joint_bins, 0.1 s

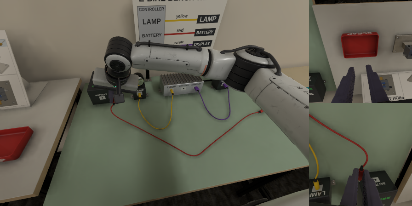R joints 88 16 -84 89 67 -76 87, 570 26 90, 42 21 -88, 15 94 29, 11. L joints 123 80 -89 112 95 -98 33, 439 401 258, 42 0 -91, 0 100 0, 26. Torso joints 317. Base. Head -16 44. Camera 149 -23 450, 69 -20 -69, -28 -96 0

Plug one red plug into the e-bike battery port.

125 115 127 108 127 134 119 0 128 128 128 128 128 128 128 52 128 128 128 128 128 128
